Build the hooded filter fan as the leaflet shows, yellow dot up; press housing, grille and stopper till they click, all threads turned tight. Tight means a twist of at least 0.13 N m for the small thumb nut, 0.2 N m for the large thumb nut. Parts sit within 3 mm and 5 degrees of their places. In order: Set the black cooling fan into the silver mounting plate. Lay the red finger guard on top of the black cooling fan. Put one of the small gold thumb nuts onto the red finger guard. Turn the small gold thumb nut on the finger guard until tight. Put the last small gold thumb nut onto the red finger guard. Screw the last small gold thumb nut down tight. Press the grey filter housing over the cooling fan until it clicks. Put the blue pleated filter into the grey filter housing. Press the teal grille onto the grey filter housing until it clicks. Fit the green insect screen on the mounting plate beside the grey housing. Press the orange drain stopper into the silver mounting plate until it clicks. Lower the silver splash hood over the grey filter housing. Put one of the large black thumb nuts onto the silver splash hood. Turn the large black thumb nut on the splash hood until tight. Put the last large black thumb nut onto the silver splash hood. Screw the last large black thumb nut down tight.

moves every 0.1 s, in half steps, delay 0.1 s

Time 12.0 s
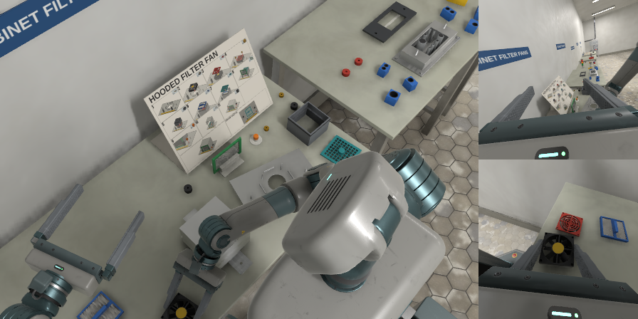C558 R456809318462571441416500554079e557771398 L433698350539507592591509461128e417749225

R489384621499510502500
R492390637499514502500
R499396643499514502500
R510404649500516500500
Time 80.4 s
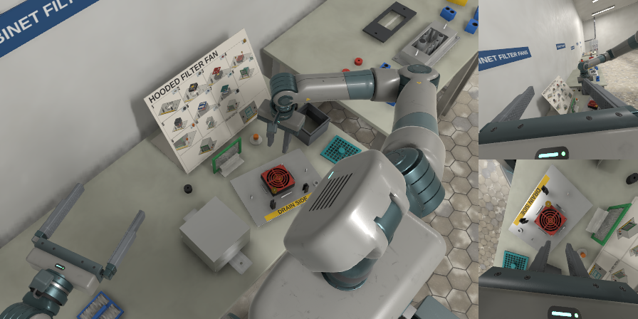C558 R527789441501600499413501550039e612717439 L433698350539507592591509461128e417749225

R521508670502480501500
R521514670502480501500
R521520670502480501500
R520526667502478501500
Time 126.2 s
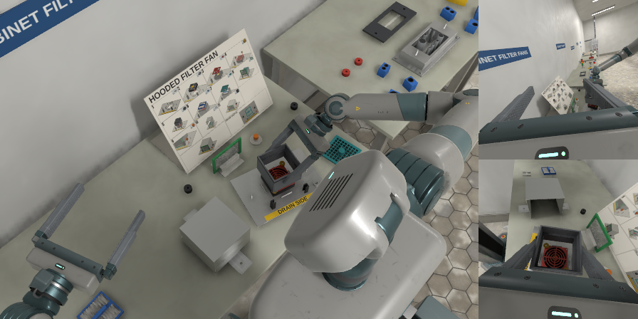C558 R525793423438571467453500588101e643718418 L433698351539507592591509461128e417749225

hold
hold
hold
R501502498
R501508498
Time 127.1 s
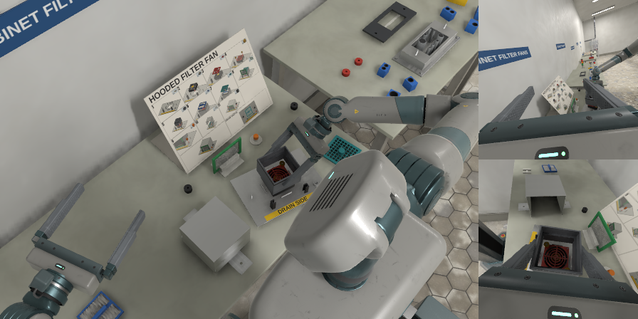C558 R524795422438571467453500588101e642720417 L433698350539507592591509461128e417749225

R501514498
R501514498
R502514497
R502514497
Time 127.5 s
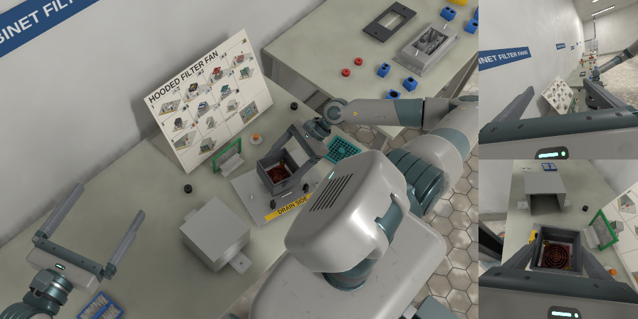C558 R524798422438571467453500588101e642722417 L433698350539507592591509461128e417749225

R502514497
R501512498
R501512498
R501512498
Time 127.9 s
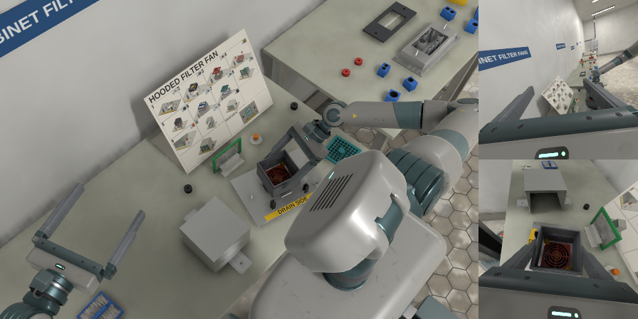C558 R525800422438571467453500588101e641724416 L433698350539507592591509461128e417749225

R499514497
R499514497
R499512497
R501512498
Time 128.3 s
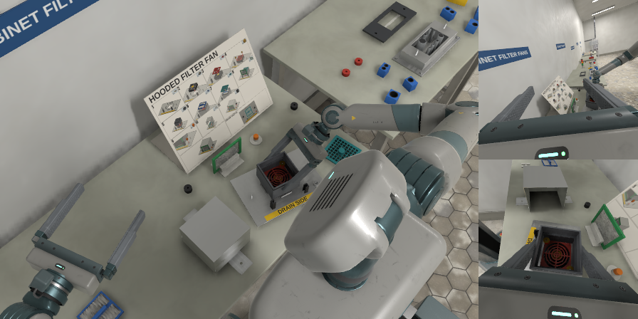C558 R524803422438571467453500588101e641726415 L433698350539507592591509461128e417749225

R501512498
R501514498
R501514498
R499516497
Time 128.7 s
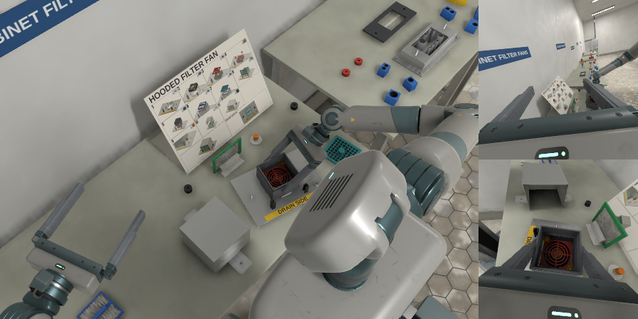C558 R525805422438571467453500588101e640727415 L433698350539507592591509461128e417749225

R499496497
hold
hold
hold
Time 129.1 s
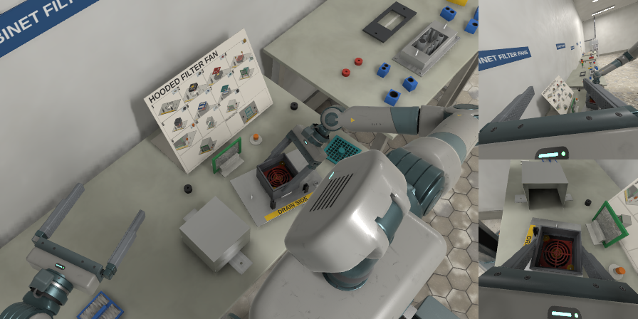C558 R525806423438571467453500588101e640727414 L433699351539507592591509461128e417749225

hold
hold
R499498497
R499504497502500501500
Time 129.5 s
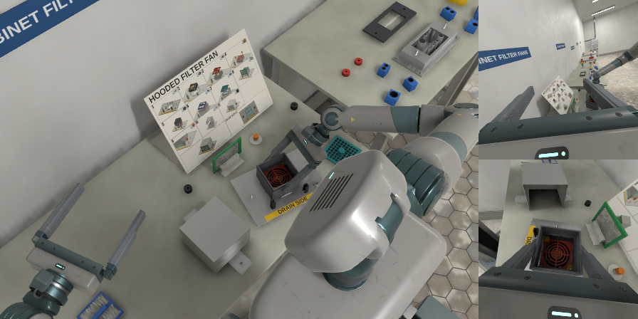C558 R524805422438571467453500588101e640727415 L433698350539507592591509461128e417749225

R499508497502502501500
R499512497
R499514497
R499498497501500498500
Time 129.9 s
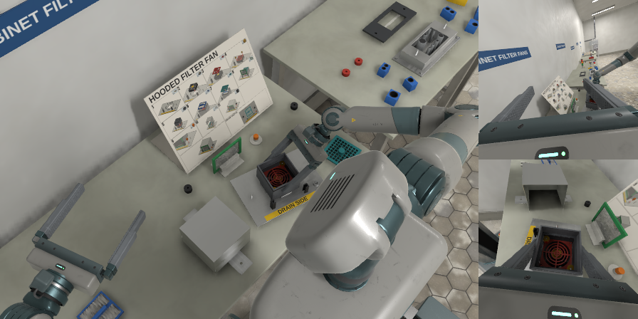C558 R525805422437570467453500588101e640727414 L433698350539507592591510461128e417749225

hold
hold
hold
hold
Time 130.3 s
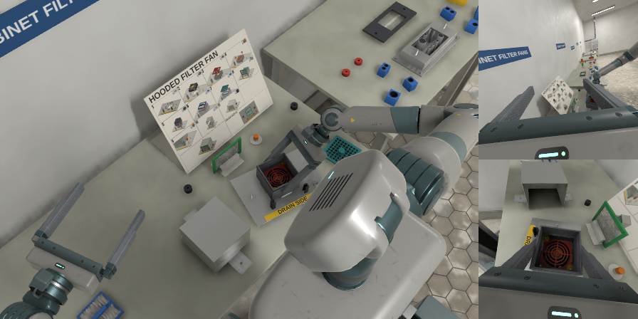C558 R524806423438571467453500588101e640727415 L433699351539507592591509461128e417749225

R499494497501500503500
R499498497
R499502497
R499508497
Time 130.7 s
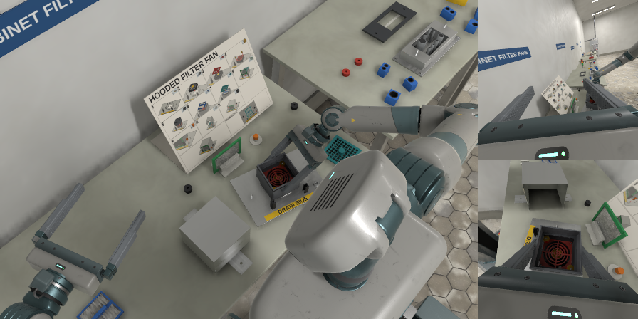C558 R525805422438571467453499588101e640727415 L433698350539507592591509461128e417749225

R499512497
R499514497
R499514497
R499518497
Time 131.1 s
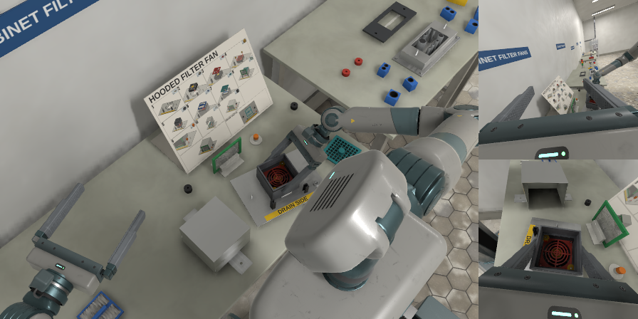C558 R525806423437571467453500588101e640728414 L433698350539507592591509461128e417749225

R499524497
R499528497
R499532497
R499538497
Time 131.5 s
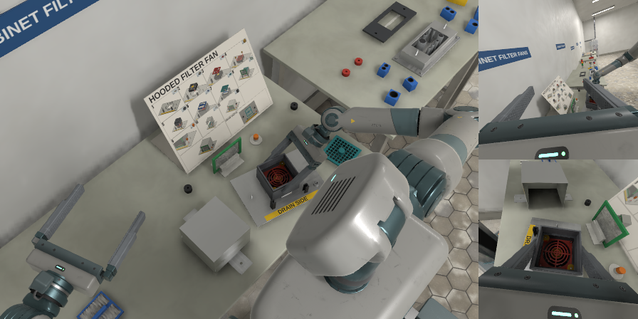C558 R525806423437570467453500588101e640728414 L433698350539507592591510461128e418749225

R499542497
R501500503500500500500 L500500504
hold
hold
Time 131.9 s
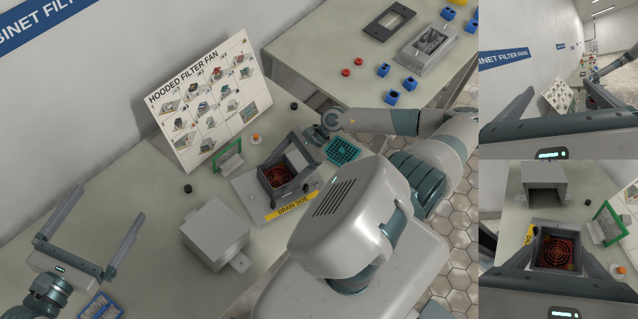C558 R525806423437570467453500588101e639729414 L433699349539507592591510461128e418749225

hold
hold
hold
hold
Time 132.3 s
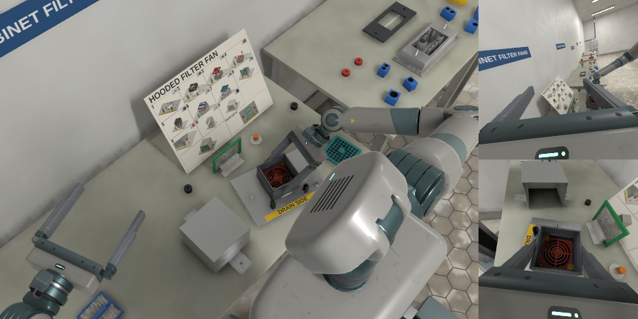C558 R525806423437570467453500588101e640728414 L433698350539507592591509461128e417749226

R499498502
R499496502
R499494502
hold
R499492502
hold
hold
R501498498
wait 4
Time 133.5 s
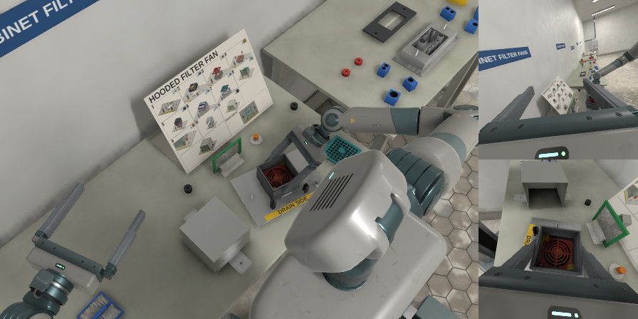C558 R525806423437570467453500588101e640728414 L433698351539507592591509461128e417749225

hold
hold
hold
R501498498500500500510
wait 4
R513478505
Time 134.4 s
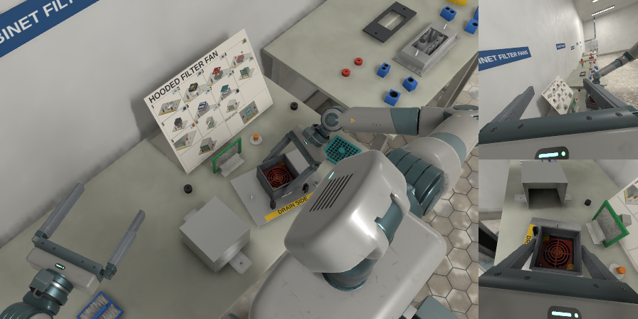C558 R525806423437570467453500588111e640728414 L433699351539507592591509461128e417749225

R532446516
R551414528
R562396532
R532396509500498500500
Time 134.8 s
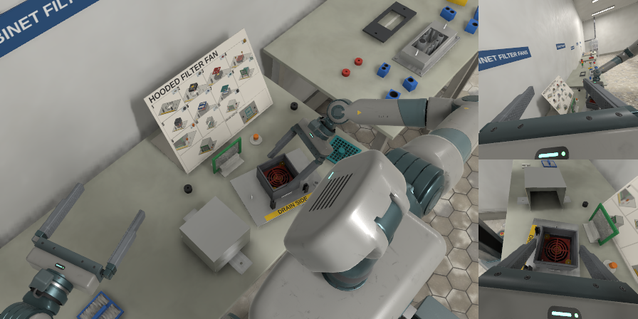C558 R530798426437571467453500589111e643721416 L433699351539507592591509461128e417749225

R478406471500496500460
R421428433500492500460
R384448409499492502460
R368468397499490502465
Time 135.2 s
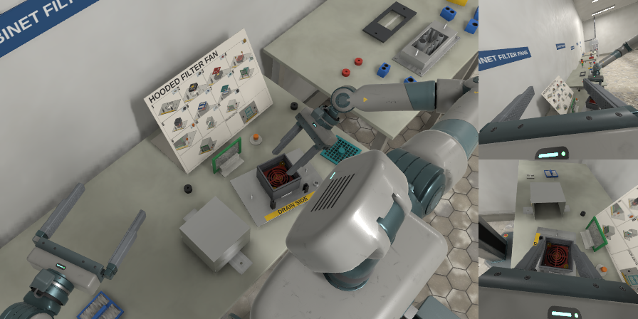C558 R526785422438571466451500587069e645708420 L433698351539507592591509461128e417749225

R361480393499490502500
R358486391500488500500
R356492390500488500500
R355496392500488500500
